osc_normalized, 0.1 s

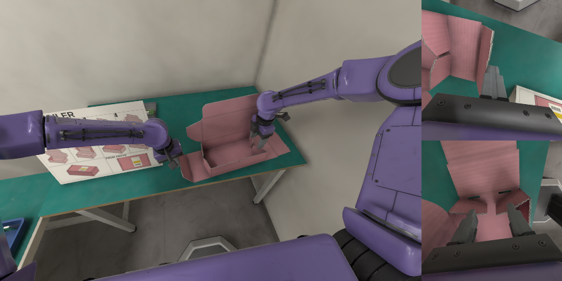R 513 -286 880, 0 -1 -100, -99 -16 1, 57. L 459 76 867, 3 -16 -99, -16 97 -16, 0. Base. Head -9 52. Camera 121 -10 1421, 61 -10 -78, -16 -99 0

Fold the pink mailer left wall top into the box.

[0.000, 0.000, 0.000, 0.000, 0.000, 0.000, -0.19, 0.005, -0.016, -0.033, -0.116, -0.014, 0.002, 1.00, 0.000, 0.000, -0.002, 0.000, 0.000]
